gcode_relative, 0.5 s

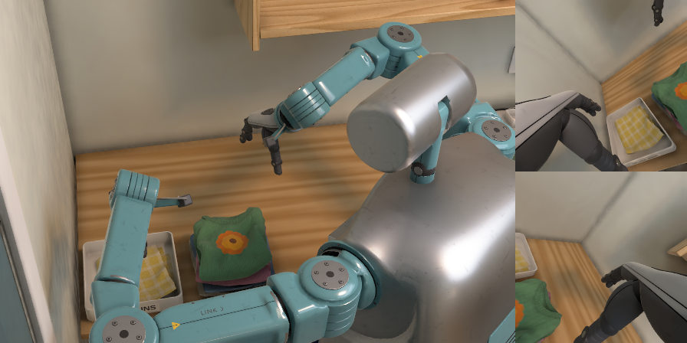R 467 -73 247, 8 -2 -100, 97 -21 9, 96, tips 15 -12 123, 21 106 124, 4 106 125. L 494 260 243, 5 -2 -100, -93 37 -5, 96, tips 15 12 123, 21 -106 124, 4 -106 125. Base. Camera -355 862 1234, 51 -57 -64, -74 -67 1

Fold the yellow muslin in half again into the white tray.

M2
